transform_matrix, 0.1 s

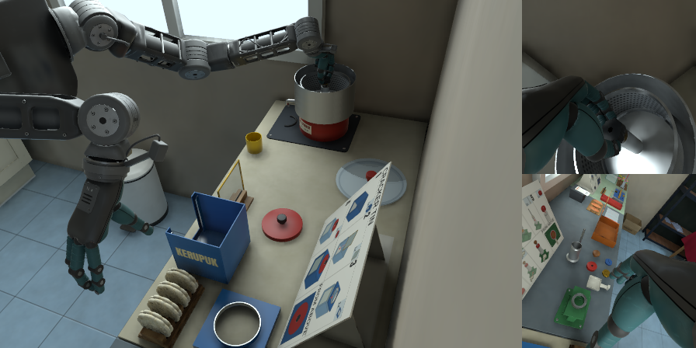R 629 29 395, 5 11 -99, 35 -93 -8, 96, tips 15 -12 123, 21 106 124, 4 106 125, -13 107 122. L 208 879 209, 1 1 -100, 42 -91 0, 28, tips 14 -25 124, 24 -68 125, 6 -68 125, -10 -43 56. Camera 1111 -12 920, -62 41 -67, 60 79 -7
right matrix: 0.936 0.348 0.052 0.629 0.341 -0.934 0.110 0.029 0.087 -0.085 -0.993 0.395; gripper: 0.096; thumb: 0.015 -0.012 0.123; index: 0.021 0.106 0.124; middle: 0.004 0.106 0.125; ring: -0.013 0.107 0.122
left matrix: 0.908 0.419 0.007 0.208 0.419 -0.908 0.005 0.879 0.009 -0.002 -1.000 0.209; gripper: 0.028; thumb: 0.014 -0.025 0.124; index: 0.024 -0.068 0.125; middle: 0.006 -0.068 0.125; ring: -0.010 -0.043 0.056

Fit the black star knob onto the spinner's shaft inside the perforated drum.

left matrix: 0.908 0.419 0.006 0.207 0.419 -0.908 0.005 0.879 0.008 -0.002 -1.000 0.205; gripper: 0.013; thumb: 0.016 -0.044 0.119; index: 0.022 -0.058 0.123; middle: 0.006 -0.061 0.122
